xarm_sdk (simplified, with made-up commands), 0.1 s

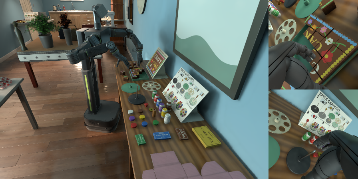R 392 -379 288, 0 0 -100, 100 0 0, 81, tips 13 -10 103, 18 89 104, 3 90 105, -11 90 102, -24 88 86. L 463 142 108, -5 24 -97, -22 94 24, 64, tips 12 -1 104, 20 -77 106, 6 -77 106, -8 -34 54, -18 -33 48. Base. Camera 671 -1563 806, -12 84 -53, 99 16 2
right.set_servo_cartesian([392.3, -379.4, 288.3, 179.9, -0.1, 90.1])
right.set_gripper_position(850)
right.move_thumb(12.6, -10.4, 103.3)
right.move_index(17.7, 89.0, 104.3)
right.move_middle(3.3, 89.6, 105.3)
right.move_ring(-10.5, 89.9, 102.2)
right.move_little(-23.7, 87.8, 85.8)
left.set_servo_cartesian([462.5, 141.8, 107.9, 166.1, 0.6, -166.8])
left.set_gripper_position(672)
left.move_thumb(12.1, -0.7, 104.5)
left.move_index(19.7, -77.0, 105.5)
left.move_middle(5.5, -77.1, 105.7)
left.move_ring(-8.3, -33.8, 53.7)
left.move_little(-18.3, -33.3, 48.5)
base.move(0.0, 0.0, 0.0)

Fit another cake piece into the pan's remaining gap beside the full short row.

right.set_servo_cartesian([392.3, -378.8, 288.6, 179.9, 0.0, 90.1])
right.move_thumb(12.5, -10.3, 103.3)
left.set_servo_cartesian([435.5, 199.0, 90.4, 165.9, -0.2, -170.3])
left.set_gripper_position(676)
left.move_thumb(12.2, -0.5, 104.5)
left.move_index(19.7, -77.2, 105.5)
left.move_middle(5.5, -77.3, 105.7)
left.move_ring(-8.3, -33.6, 54.9)
left.move_little(-17.4, -32.5, 49.8)
base.move(0.0, 0.1, 0.0)
